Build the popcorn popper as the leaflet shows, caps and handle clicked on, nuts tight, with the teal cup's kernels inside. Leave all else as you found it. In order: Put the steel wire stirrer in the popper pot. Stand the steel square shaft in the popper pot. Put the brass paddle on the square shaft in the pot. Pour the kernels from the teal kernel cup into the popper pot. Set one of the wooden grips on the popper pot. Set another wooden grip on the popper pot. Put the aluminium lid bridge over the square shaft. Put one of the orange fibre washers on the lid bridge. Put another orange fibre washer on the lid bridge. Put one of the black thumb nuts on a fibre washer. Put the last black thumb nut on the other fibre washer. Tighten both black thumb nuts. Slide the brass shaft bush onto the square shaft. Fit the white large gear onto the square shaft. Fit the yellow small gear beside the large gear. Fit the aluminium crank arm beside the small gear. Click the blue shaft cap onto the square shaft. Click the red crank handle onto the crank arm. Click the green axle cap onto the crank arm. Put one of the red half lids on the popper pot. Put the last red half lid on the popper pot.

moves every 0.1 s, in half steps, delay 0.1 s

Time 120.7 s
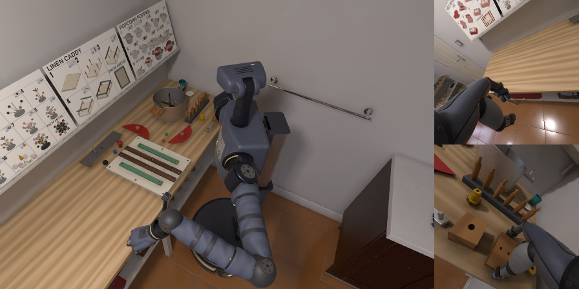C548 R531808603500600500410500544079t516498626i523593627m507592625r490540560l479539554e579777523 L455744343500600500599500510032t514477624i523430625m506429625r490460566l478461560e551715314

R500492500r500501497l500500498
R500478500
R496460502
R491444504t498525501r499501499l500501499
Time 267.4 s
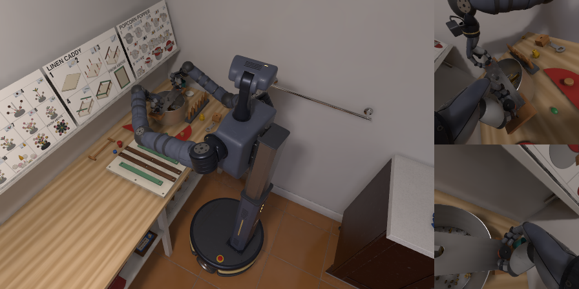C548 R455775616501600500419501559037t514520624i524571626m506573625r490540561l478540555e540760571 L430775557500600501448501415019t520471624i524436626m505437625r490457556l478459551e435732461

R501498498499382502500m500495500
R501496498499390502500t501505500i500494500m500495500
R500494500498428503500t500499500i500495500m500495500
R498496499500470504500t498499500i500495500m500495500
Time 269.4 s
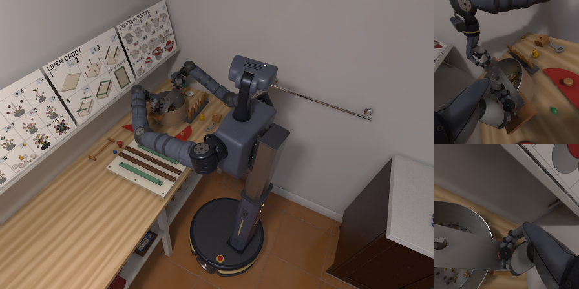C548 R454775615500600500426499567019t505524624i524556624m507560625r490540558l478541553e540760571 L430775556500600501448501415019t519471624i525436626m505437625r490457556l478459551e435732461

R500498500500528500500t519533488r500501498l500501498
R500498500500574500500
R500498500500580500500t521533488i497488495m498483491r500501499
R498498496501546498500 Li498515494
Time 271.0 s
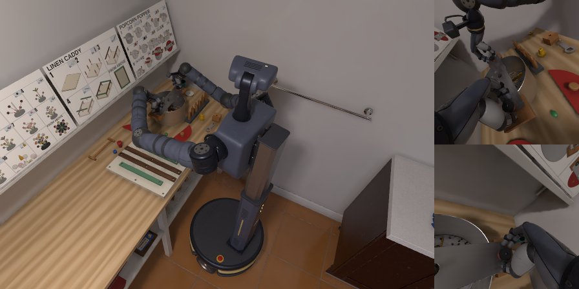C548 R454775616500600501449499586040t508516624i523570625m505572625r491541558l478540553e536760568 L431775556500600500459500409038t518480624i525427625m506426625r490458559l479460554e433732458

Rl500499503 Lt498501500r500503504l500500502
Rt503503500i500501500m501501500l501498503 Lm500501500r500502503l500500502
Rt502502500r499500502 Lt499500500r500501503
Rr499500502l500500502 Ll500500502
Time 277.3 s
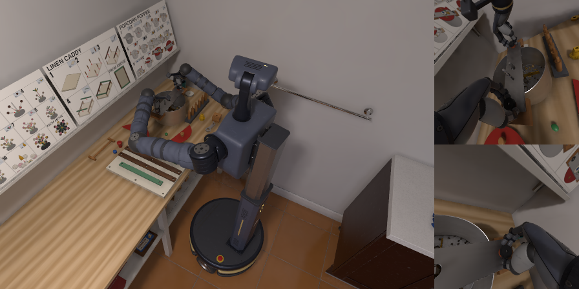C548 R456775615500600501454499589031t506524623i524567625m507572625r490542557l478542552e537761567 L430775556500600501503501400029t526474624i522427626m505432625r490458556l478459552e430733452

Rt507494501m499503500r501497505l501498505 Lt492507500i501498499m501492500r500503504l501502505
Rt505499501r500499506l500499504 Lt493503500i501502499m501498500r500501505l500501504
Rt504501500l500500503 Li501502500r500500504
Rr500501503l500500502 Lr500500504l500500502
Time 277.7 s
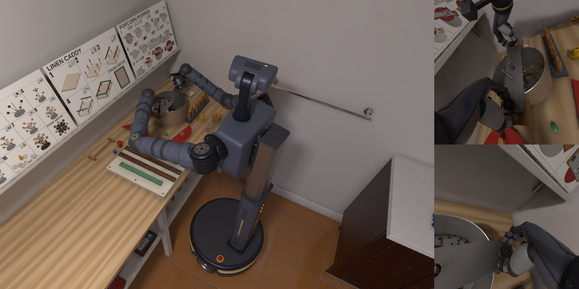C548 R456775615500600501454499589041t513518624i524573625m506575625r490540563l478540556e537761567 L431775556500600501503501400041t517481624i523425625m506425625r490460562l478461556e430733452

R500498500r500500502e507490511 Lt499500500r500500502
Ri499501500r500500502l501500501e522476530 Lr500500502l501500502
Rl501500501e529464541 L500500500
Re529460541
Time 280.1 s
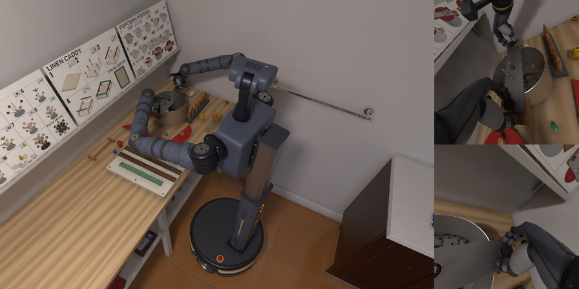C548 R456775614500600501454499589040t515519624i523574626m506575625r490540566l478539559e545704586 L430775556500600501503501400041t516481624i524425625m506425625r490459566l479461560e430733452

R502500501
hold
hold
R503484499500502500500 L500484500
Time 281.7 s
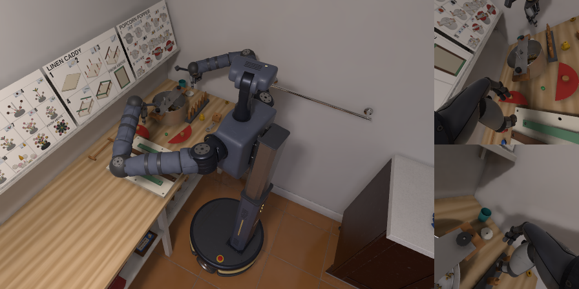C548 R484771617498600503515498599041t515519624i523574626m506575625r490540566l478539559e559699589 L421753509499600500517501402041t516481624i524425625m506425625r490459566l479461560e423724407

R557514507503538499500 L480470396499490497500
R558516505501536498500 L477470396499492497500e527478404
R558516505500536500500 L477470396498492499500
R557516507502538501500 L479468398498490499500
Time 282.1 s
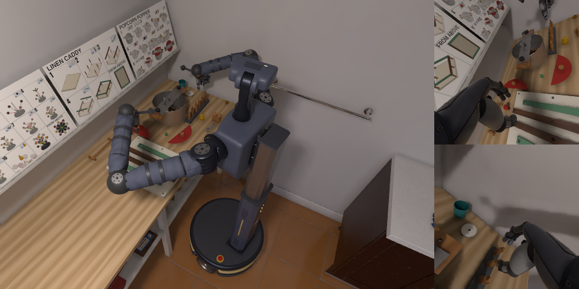C548 R496774619498600504541497591041t515519624i523574626m506575625r490540566l478539559e563701590 L416747487500600501524501403041t516481624i524425625m506425625r490459566l479461560e428720386

R555516506503538499500 L480470399498490499500
R555516506503538499500 L479470398500490500500
R555516506501536498500e518504502 L479472398500492500500
R558516505500536500500 L479482398498492499500
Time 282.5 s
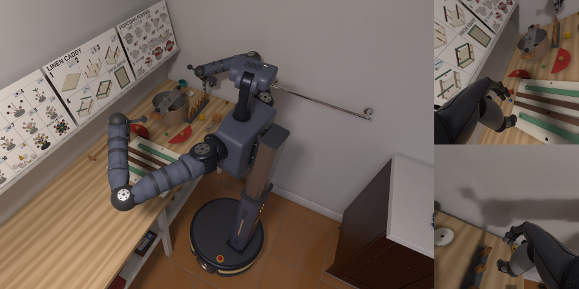C548 R507777620499600506562495578041t515519624i523574626m506575625r490540566l478539559e566703590 L412741468500600501531501405041t516481624i524425625m506425625r490459566l479461560e436717373

R558516505503538499500 L479494400498490499500
R557516507503538499500 L482504411500492500500
R557516507501538498500 L485510425500494500500
R557516507501536498500 L487516441498494499500
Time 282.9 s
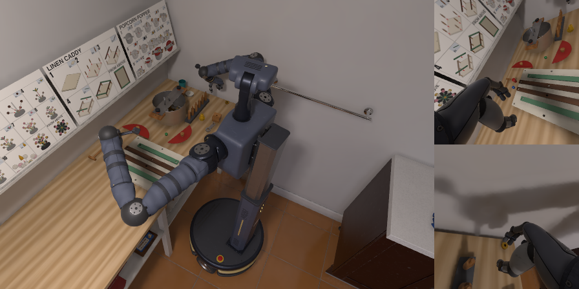C548 R521781621502600508583494555041t515519624i523574626m506575625r490540566l478539559e572706591 L407741446500600501537501407041t516481624i524425625m506425625r490459566l479461560e451713355

R555516506503536499500 L489516453
R554520508503536499500 L493516470500498500500
R552524506501536498500e514506499 L496514483500498500500
R548530506501532498500
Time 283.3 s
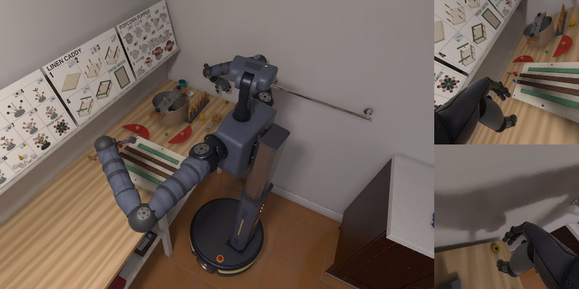C548 R533785623504600508595493530041t515519624i523574626m506575625r490540566l478539559e576708591 L406744438500600500539500408041t516481624i524425625m506425625r490459566l479461560e457712351

R539532505500526500500 L498504499
R531538503500520500500 L500500500
R524538503500516500500
R513532501
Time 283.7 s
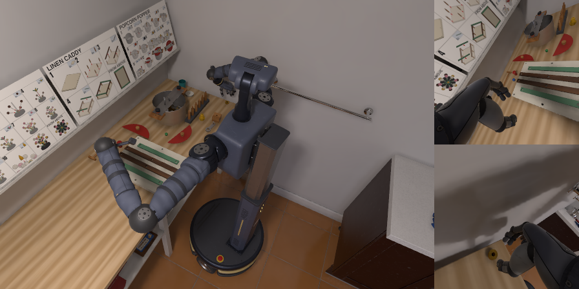C548 R539792623506600508598493516041t515519624i523574626m506575625r490540566l478539559e578711591 L406744438500600500539500408041t516481624i524425625m506425625r490459566l479461560e457712351

R504522500500504500500
R500510500
R500502500
hold
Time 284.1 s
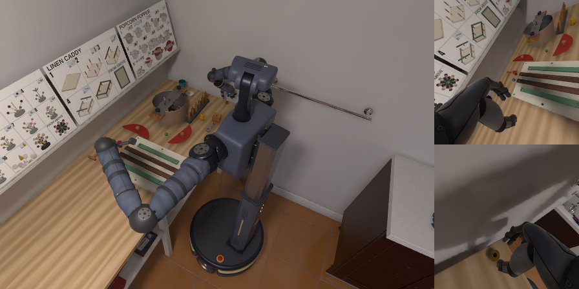C548 R540796624506600508599493513041t515519624i523574626m506575625r490540566l478539559e577713591 L406744438500600500539500408041t516481624i524425625m506425625r490459566l479461560e457712351

hold
R501510503
R500522504
R500534504
R500540504
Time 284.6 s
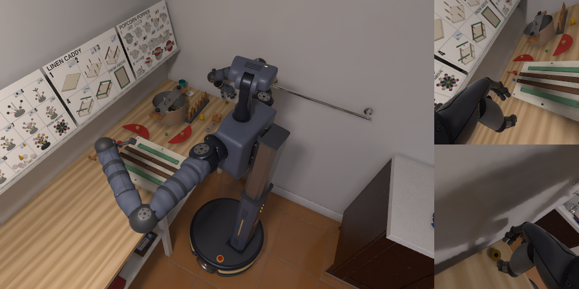C548 R540798624506600508599493513041t515519624i523574626m506575625r490540566l478539559e576714591 L406744438500600500539500408041t516481624i524425625m506425625r490459566l479461560e457712351

R499538502
R500532500t500501500i500499500m500499500
R501522498t501505499i500497499m500497499r500500499
R500514500t501500500i500499500m500499500r500499500
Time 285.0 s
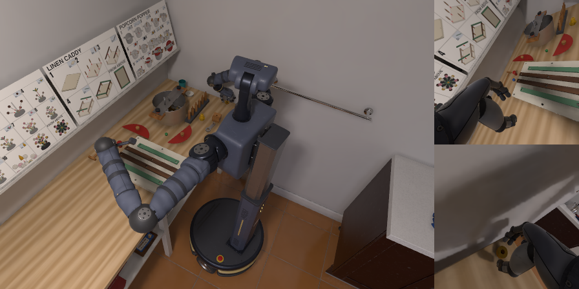C548 R540806625506600507599493513041t515519624i523574626m506574625r490540566l478539559e573718591 L406744438500600500539500408041t516481624i524425625m506425625r490459566l479461560e457712351

Rt500500501r500499500
R500502500r500500501
Rt500503500i500496500m500496500r500501500
Rt500506500i500495500m500495500
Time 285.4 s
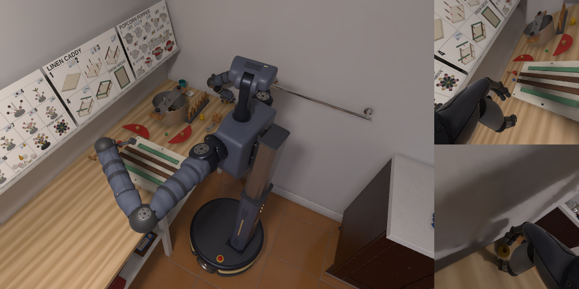C548 R540808625506600508599493513038t515520625i523573625m506573625r490540566l478539559e573719591 L406744438500600500539500408041t516481624i524425625m506425625r490459566l479461560e457712351

Rt500506500i500495500m500495500
Rt500505500i500495500m500495500
Rt500505500i500495500m500495500
Rt500505500i500495500m500495500
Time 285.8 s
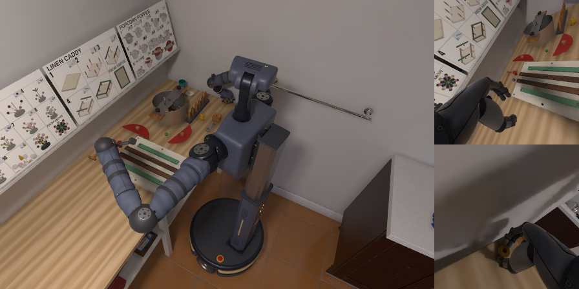C548 R540808625506600508599493513026t515526625i523567625m506567625r490540566l478539559e573719591 L406744438500600500539500408041t516481624i524425625m506425625r490459566l479461560e457712351

Rt500502500i500499500m500499500
Rt500510497i500496499m500496498r500500499l500500499
Rt501519494i499492497m500492496r500500497l501500497
Rt502524492i498489496m500489495
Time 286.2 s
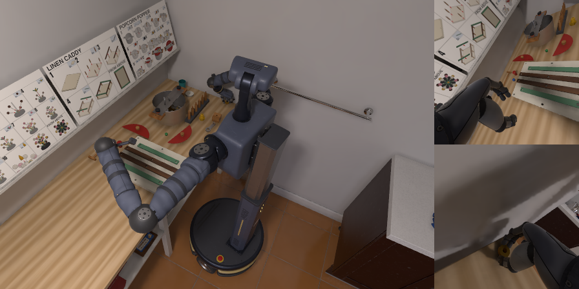C548 R540808625506600508599493513021t515529624i524564625m506566625r490540565l479539558e573718591 L406744438500600500539500408041t516481624i524425625m506425625r490459566l479461560e457712351

Rt502522492r500500497l501501497
Rt502523492i498489496m499488495r500500497
Rl501501498
Ri499489497r500500497l500500498
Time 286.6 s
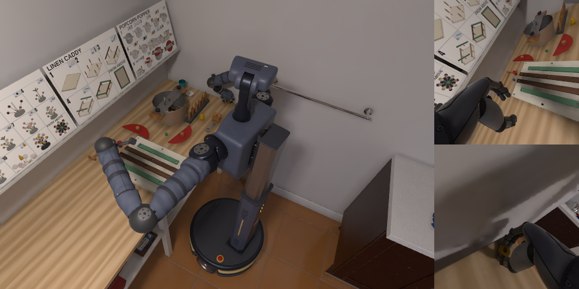C548 R540808625506600508599493513020t515529624i523564625m505565625r490540561l479540555e573719591 L406744438500600500539500408041t516481624i524425625m506425625r490459566l479461560e457712351

hold
R500496500500498500500r500501497l500500498
R500484500
R497468498
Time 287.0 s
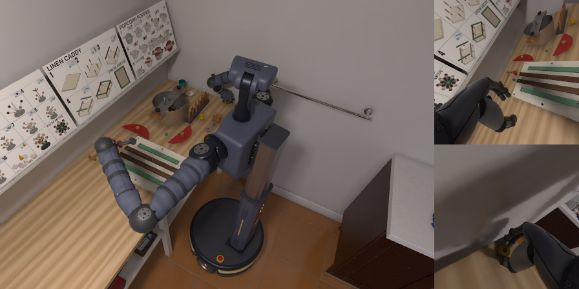C548 R540807625506600508599493514020t515529624i524564625m505565625r490541558l479540553e573718591 L406744438500600500539500408041t516481624i524425625m506425625r490459566l479461560e457712351

R489448495500494500500r500501498l500501499
R476434490500488500500
R458426481500480500500
R440428475501472498500r499501499l500501499
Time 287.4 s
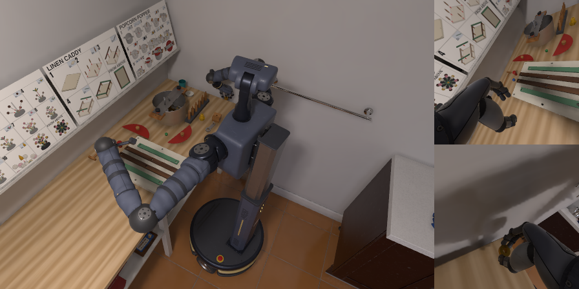C548 R535794622505600508597493522020t515529624i524564625m505565625r490542556l478541552e575713591 L406744438500600500539500408041t516481624i524425625m506425625r490459566l479461560e457712351

R427440469501464498500
R421454468500462500500e463474499
R422462466500462500500e457474497
R424464467500462500500e458474495
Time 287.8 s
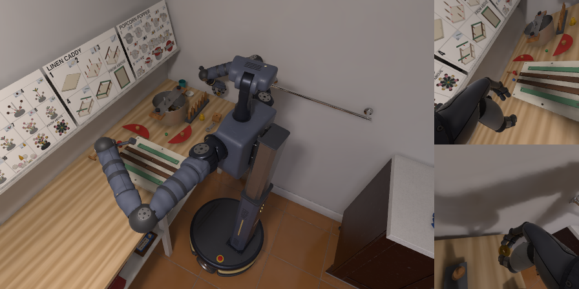C548 R519783616503599510588493547020t515529624i524564625m505565625r490543556l478542551e568707591 L406744438500600500539500408041t516481624i524425625m506425625r490459566l479461560e457711351

R424464467500462500500
R423464469500462500500
R423464469500462500500
R421464468499464502500
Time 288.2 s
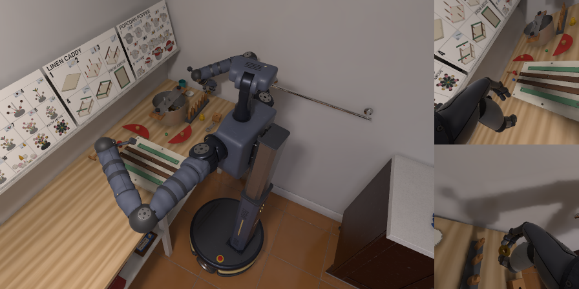C548 R502775609501599511571492570020t515529624i524564625m505565625r490543556l478542551e559703590 L406744438500600500539500408041t516481624i524425625m506425625r490459566l479461560e457712351

R422464466499464502500e458476488
R424464467502462501500e459474486
R424464467502462501500e462476486
R424464467500462500500e465478485
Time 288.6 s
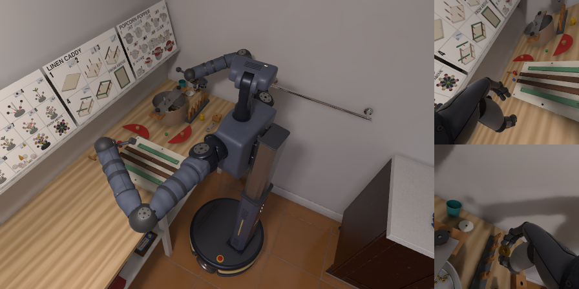C548 R485768602497599511549492587020t515529624i524564625m505565625r490543556l478542551e550698587 L406744438500600500539500408041t516481624i524425625m506425625r490459566l479461560e457711351

R423464469500462500500
R423464469500462500500
R423470469499462502500
R426478468501462503500
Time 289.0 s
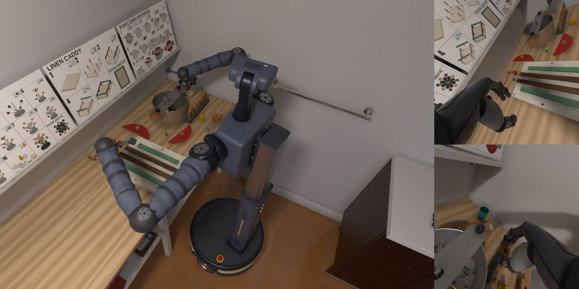C548 R469760595495599509523492597020t515529624i524564625m505565625r490543556l478542551e542695583 L406744438500600500539500408041t516481624i524425625m506425625r490459566l479461560e457711351

R427492469501464503500e464494482
R429502470500464500500e462498481
R434510473500468500500e466504483
R442512476501472503500
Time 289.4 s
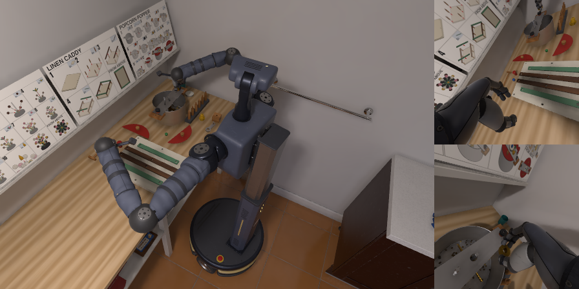C548 R453760589493599507497492600020t515529624i524564625m505565625r490543556l478542551e534695580 L406744438500600500539500408041t516481624i524425625m506425625r490459566l479461560e457711351

R455512482501478503500
R466514486499482502500
R477514491499488502500
R487514494500492500500
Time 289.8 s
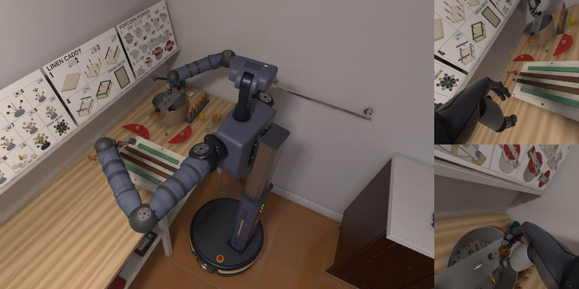C548 R445763586491599506484492598020t515529624i524564625m505565625r490543556l478542551e530696578 L406744438500600500539500408041t516481624i524425625m506425625r490459566l479461560e457711351

R495510497
hold
hold
hold
Ri498488496m501488496
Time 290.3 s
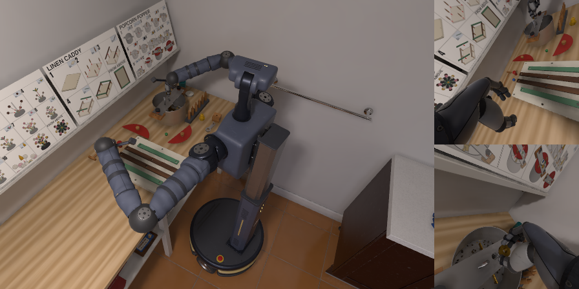C548 R444764585491599506482492598020t515529624i524564625m505565625r490543556l478542551e529698578 L406744438500600500539500408041t516481624i524425625m506425625r490459566l479461560e457711351

R500500500
R499512502
R499524502
R499526502
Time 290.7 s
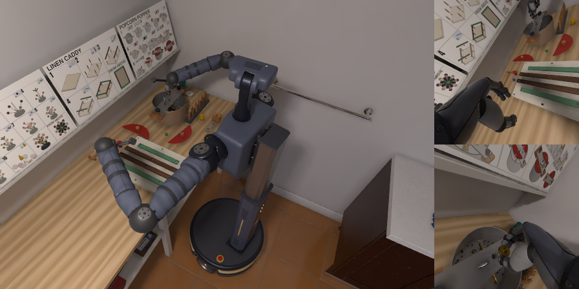C548 R444766585491599506482492598020t515529624i524563625m507565626r490543556l478542551e529699578 L406744438500600500539500408041t516481624i524425625m506425625r490459566l479461560e457711351

R500520500501500503500
hold
R500502500
hold
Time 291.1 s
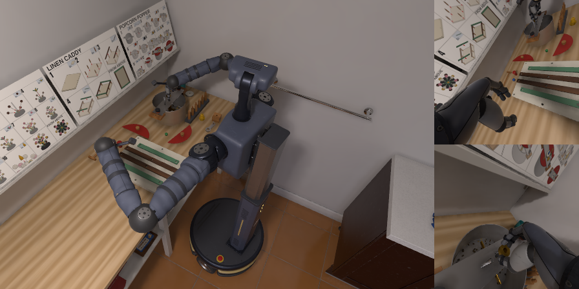C548 R444770585490599506482492598020t515529624i524563625m507565626r490543556l478542551e529701578 L406744438500600500539500408041t516481624i524425625m506425625r490459566l479461560e457711351

hold
hold
R500510500
R502520501
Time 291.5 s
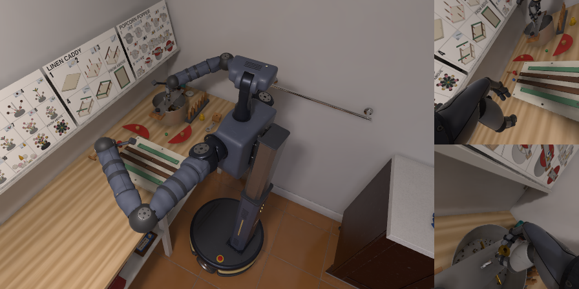C548 R444770585490599506482492598020t515529624i524563625m507565626r490543556l478542551e529701578 L406744438500600500539500408041t516481624i524425625m506425625r490459566l479461560e457711351

R502526501e497504498
R500526500e495504497
R501520498e496512500
R501514498e496510500
